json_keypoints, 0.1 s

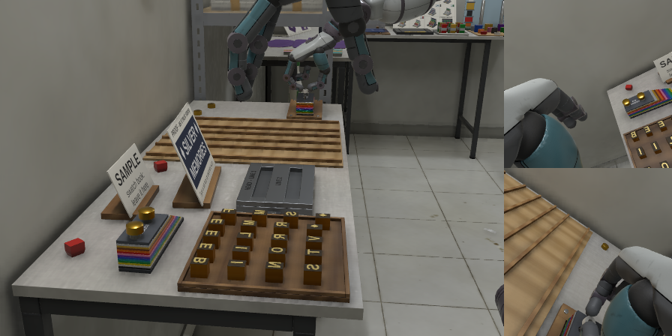R 635 -477 80, 2 1 -100, 100 3 2, 1, tips 24 41 133, 27 71 136, 9 55 84. L 580 468 291, 0 0 -100, -98 -20 0, 119, tips 22 14 152, 30 -130 154, 6 -130 154. Base. Camera 545 1114 415, 14 -93 -34, -99 -15 0
{"right": {"points": [632.8, -477.9, 200.0, 623.9, -477.2, 79.9, 645.3, -476.5, 80.2], "thumb": [24.3, 41.2, 133.1], "index": [26.9, 71.4, 135.7], "middle": [8.7, 54.7, 84.3]}, "left": {"points": [580.4, 468.8, 411.4, 511.9, 454.7, 291.6, 648.1, 482.2, 291.1], "thumb": [21.6, 13.5, 151.9], "index": [29.9, -129.7, 153.6], "middle": [5.8, -130.2, 154.5]}, "base": [0.0, 0.0, 0.000]}

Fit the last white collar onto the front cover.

{"right": {"points": [632.7, -477.8, 195.0, 624.6, -477.2, 74.9, 644.6, -476.5, 75.2], "thumb": [24.5, 43.4, 132.1], "index": [27.5, 69.3, 134.5], "middle": [8.7, 54.7, 84.4]}, "left": {"points": [580.1, 468.7, 411.3, 511.8, 454.4, 291.5, 648.0, 482.0, 291.2]}, "base": [0.1, -0.1, 0.000]}
